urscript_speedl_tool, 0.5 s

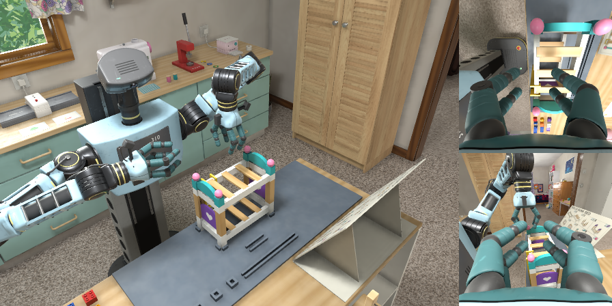R -183 557 814, 83 1 55, 55 4 -83, 24, tips 19 -20 131, 19 20 131, -19 20 131, -19 -20 131. L -29 632 966, -2 100 -1, 65 1 -76, 46, tips 18 31 131, 19 -31 131, -19 -31 131, -19 32 131. Base. Camera 923, -2 57 82, 100 4 0

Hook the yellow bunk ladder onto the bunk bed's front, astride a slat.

speedl(in_tool([0.000, 0.000, 0.002, 0.00, 0.00, 0.00]), a=5) # right
rq_move(199) # right
set_thumb([0.000, 0.000, 0.000]) # right
set_index([0.000, 0.000, 0.000]) # right
set_middle([0.000, 0.000, 0.000]) # right
set_ring([0.000, 0.000, 0.000]) # right
speedl(in_tool([0.224, -0.001, 0.000, -0.02, 0.00, 0.00]), a=5) # left
rq_move(148) # left
set_thumb([0.000, 0.000, 0.000]) # left
set_index([0.000, 0.000, 0.000]) # left
set_middle([0.000, 0.000, 0.000]) # left
set_ring([0.000, 0.000, 0.000]) # left
set_base([0.000, 0.000, 0.000])
